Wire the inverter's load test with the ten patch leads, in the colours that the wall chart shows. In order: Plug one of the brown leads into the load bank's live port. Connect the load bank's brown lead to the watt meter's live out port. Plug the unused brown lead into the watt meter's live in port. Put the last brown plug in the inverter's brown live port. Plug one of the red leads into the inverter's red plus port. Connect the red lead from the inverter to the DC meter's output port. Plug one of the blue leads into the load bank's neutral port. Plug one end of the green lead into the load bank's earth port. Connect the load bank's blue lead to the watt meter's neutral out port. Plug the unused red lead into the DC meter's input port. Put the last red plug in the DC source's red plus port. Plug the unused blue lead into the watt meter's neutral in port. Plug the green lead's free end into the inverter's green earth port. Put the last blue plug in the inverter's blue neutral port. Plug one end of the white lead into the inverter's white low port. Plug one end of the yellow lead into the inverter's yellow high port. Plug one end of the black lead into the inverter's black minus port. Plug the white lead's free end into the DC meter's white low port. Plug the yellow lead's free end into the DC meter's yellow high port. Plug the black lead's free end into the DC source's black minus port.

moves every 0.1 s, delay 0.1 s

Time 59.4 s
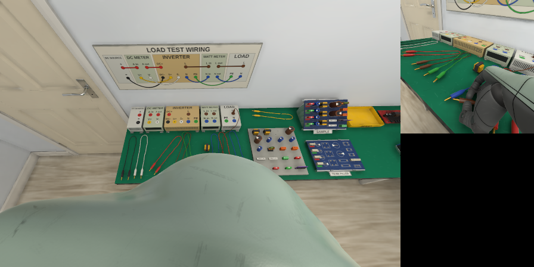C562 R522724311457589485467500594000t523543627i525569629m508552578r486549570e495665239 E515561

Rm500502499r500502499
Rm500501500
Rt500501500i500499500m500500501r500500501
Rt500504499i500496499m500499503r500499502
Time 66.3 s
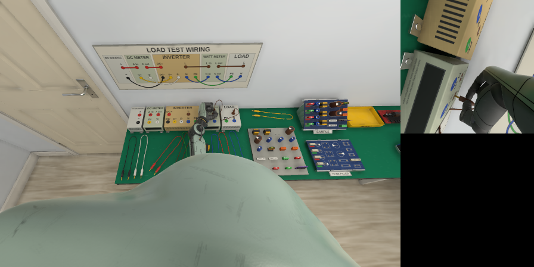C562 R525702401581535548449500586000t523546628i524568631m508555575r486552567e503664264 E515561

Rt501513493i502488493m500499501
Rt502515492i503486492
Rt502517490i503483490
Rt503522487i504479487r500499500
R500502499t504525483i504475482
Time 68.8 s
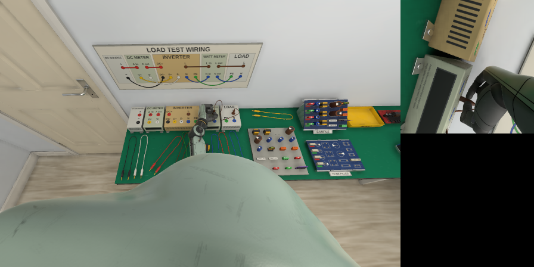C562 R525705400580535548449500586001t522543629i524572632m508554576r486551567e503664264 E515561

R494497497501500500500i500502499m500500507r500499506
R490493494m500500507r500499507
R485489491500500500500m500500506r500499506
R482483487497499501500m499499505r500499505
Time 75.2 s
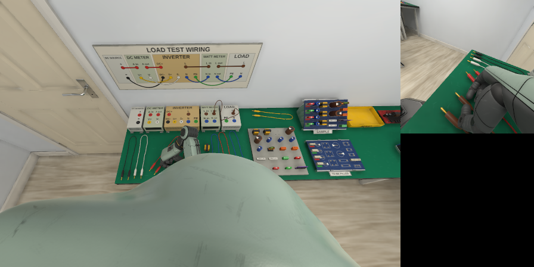C562 R461724316506594466400504493005t522536628i525570631m507552589r486549580e502665258 E515561

Ri500495500
Ri500495500
Rt500504499i500497498m500501499r500500499
Rm500501498r500500498
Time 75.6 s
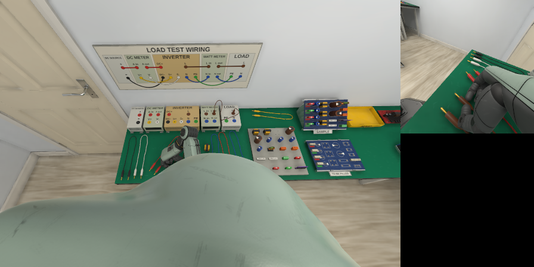C562 R461724316506594466400504493002t522537628i525564631m508552589r486549579e502665258 E515561

Rt500505499i500498498
Rm500500498r500500498
Ri500497499
hold
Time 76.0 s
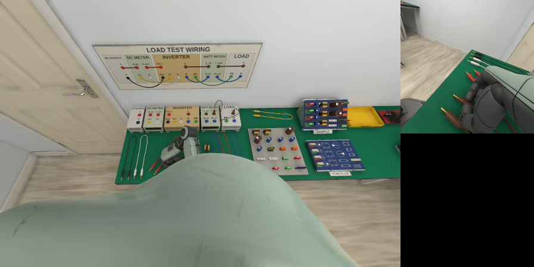C562 R461724316506594466400504493001t522539628i525565630m508553587r486549577e502665258 E515561

hold
hold
hold
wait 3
R498501499
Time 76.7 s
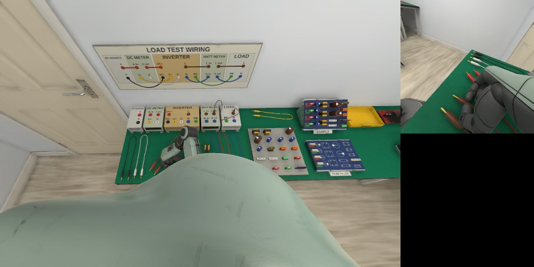C562 R461724316506594466400504493001t522539628i525564630m508553586r486549577e502665258 E515561

R495500499
R494500500
R495501500i500498499
Rt500501500i500499500
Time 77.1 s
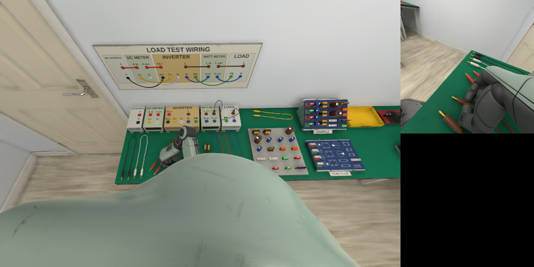C562 R459724316506594466400504493000t522539628i525564630m508553586r486549577e502665258 E515561

Rt500499500i500501500
hold
Rt500499500i500502500
Rt500498500
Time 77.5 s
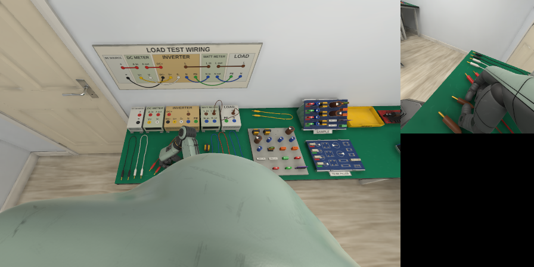C562 R459724316506594466400504493002t522537628i525565630m508553586r486549577e502665258 E515561

Rt500496500i500504500
R500500500t500496500i499503500
Rt500498500i499504500m500500501r500500501
Rt500502500i499505500m500500502r500500502
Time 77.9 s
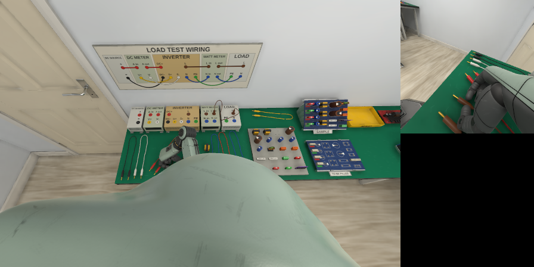C562 R459724316506594466400504493008t522533628i524569630m508553586r486549577e502665258 E515561

R500500500499500500500t500503501m500500502
R502500498496503501500t500504501m500500502r500500502
R504501497493505501500
R503502498495503500500i500501500m500500501
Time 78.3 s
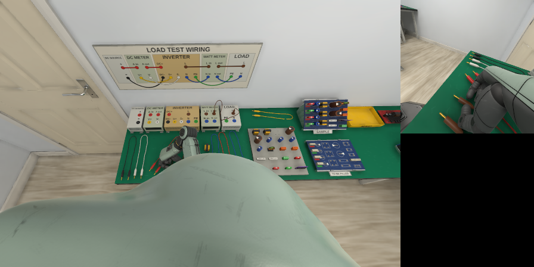C562 R460724315504591460400503497005t522538628i524573630m508553589r486549579e502665259 E515561

Rt500501500
Rt500501500
Ri500501501
hold
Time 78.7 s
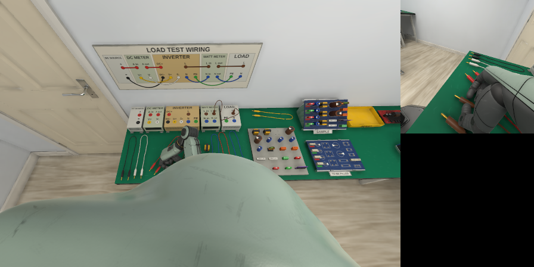C562 R460725315504591459400503497005t522539628i524573630m508553589r486549580e502664260 E515561

R500501500
Ri499501501
hold
Rt500501501i500499501
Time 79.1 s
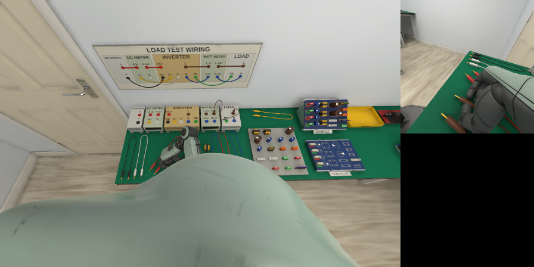C562 R460724315504591459400503497005t522539628i524573630m508553589r486549580e502664260 E515561

Rt500504500i501496500
Rt500505500i501495500
Ri500495500
Rt500499500i499500500
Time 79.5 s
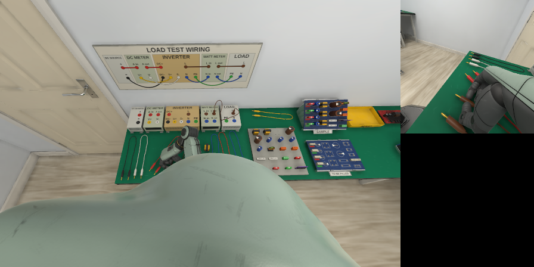C562 R460724315504591459400503497000t522542629i524569631m508553589r486549580e502664260 E515561

Rt501507496i501493496m500500499r500500498
Rt502515491i503485491m500500496r500500496
R500501500t503521487i505480487
Rt503518491i504483490m500500496r500500497
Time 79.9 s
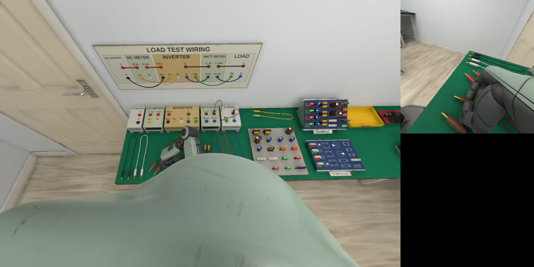C562 R460725315504591459400503497000t522544627i525567629m508553586r486549576e502664259 E515561

Rt503520489i504482488m500500496r500500497
Rt502516492i503485491m500500496r500500497
Rt502515492i503486491m500500496r500501497
Rt503517491i503484490m500500496r500501497
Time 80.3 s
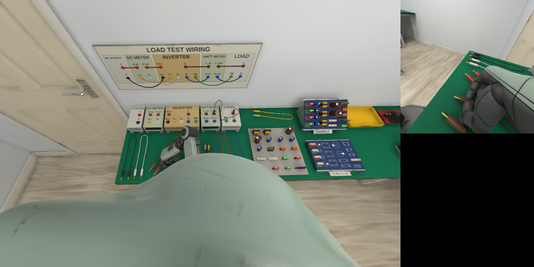C562 R460725315504591460400503497000t522544627i526567629m508553581r486549572e502664260 E515561

R500500500t503519489i503482488r500501497
R500495500502501499500m500501497r500501497
R501488501505503498500t503520490i503481489m500501497r500501497
R503482505507504496500t503516493i503485492m500501497r500501497
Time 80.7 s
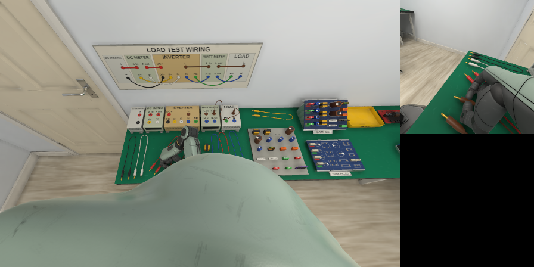C562 R460722315504593463400505500000t522544627i525567630m508554577r486551568e503665257 E515561

R506477510509504495500t502511495i501488494m500501497
R509473515512505494500t503512494i503487493m500501499r500501499
R512471519514506493500t503514492i503485491
R513471521515507493500t503516491i503483489m500500501
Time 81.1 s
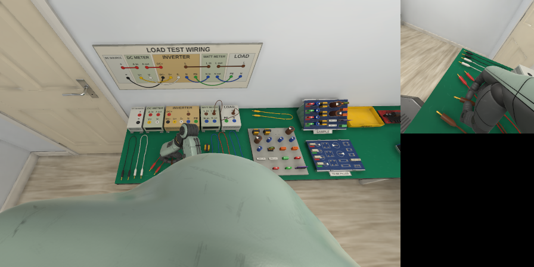C562 R464710323511597480401513509000t523544628i527567631m508555574r486552566e503665253 E515561

R514472521514507493500t503519489i502481487r500500501
R515473523514506493500t503521488i502480486
R515476525515506492500
R516479527515507492500
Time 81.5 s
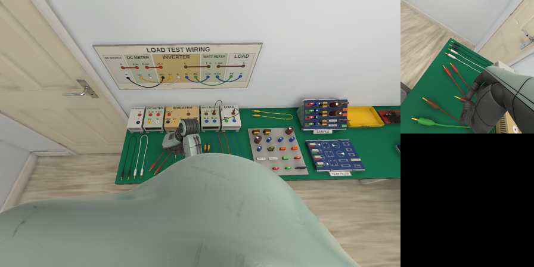C562 R471699334520598501405520524000t522545628i525567631m508555575r486552567e503665252 E515561

R516482528515507493500
R517485529515506493500
R519488530515506492500
R519491531515507492500
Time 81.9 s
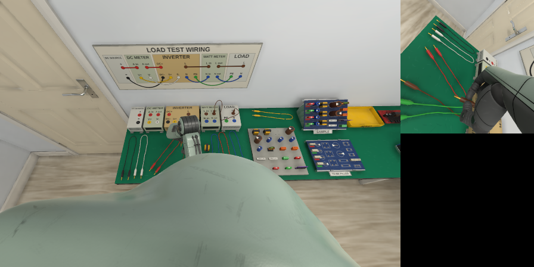C562 R480691348532593519410523538000t522545628i525567631m508555575r486552567e503665253 E515561

R519493532515507492500
R519495532515506492500
R519496532516506492500
R519498532516506493500
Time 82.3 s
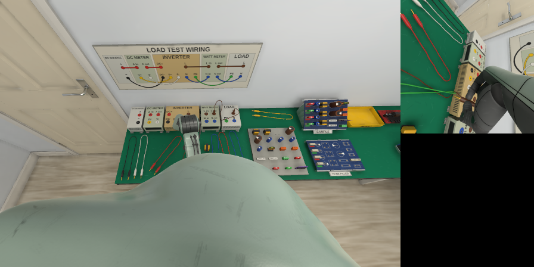C562 R490688365546580537419522554000t522545628i525567631m508555575r486552567e503665253 E515561

R519500532516507493500
R519501532516507492500
R518502532516506492500
R518502532515506493500
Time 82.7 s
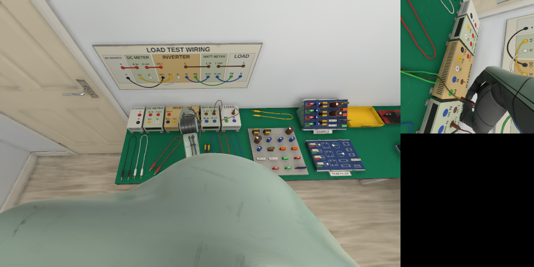C562 R498687378558567547426517565000t522545628i525567631m508555575r486552567e503665253 E515561

R519502533515506492500
R519501533516506492500
R519501532516506493500
R518501530515506493500
